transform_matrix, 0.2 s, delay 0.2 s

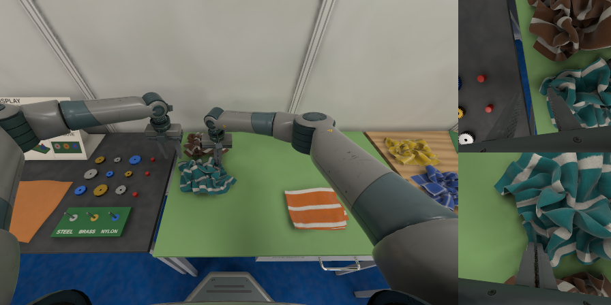R 661 54 814, 0 0 -100, -1 100 0, 4. L 634 254 890, 1 0 -100, 1 -100 0, 51. Base. Head 0 48. Camera 135 2 1469, 67 0 -75, 0 -100 0
right matrix: -1.000 -0.012 0.004 0.661 -0.012 1.000 0.001 0.054 -0.004 0.001 -1.000 0.814; gripper: 0.004
left matrix: 1.000 0.008 0.008 0.634 0.008 -1.000 0.002 0.254 0.008 -0.002 -1.000 0.890; gripper: 0.051
base: 0.000 0.000 0.000
head: 0.001 0.838

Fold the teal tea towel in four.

right matrix: -1.000 -0.011 0.002 0.660 -0.011 1.000 0.000 0.051 -0.002 0.000 -1.000 0.816; gripper: 0.001
left matrix: 1.000 0.008 0.008 0.635 0.008 -1.000 0.002 0.254 0.008 -0.002 -1.000 0.890
